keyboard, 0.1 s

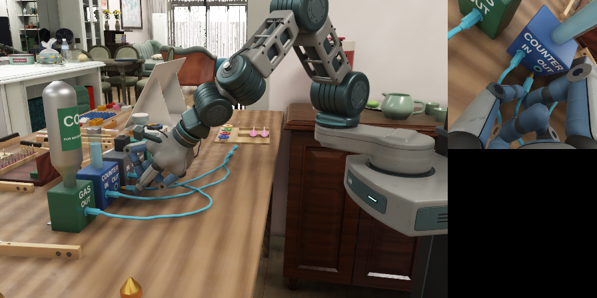R -185 342 824, -62 76 17, 26 -1 97, 3, tips 0 -10 158, 21 0 125, 0 12 159, 23 0 99. Base. Camera 380, 0 29 96, 100 0 0

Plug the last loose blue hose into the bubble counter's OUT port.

> a1 w1 x3
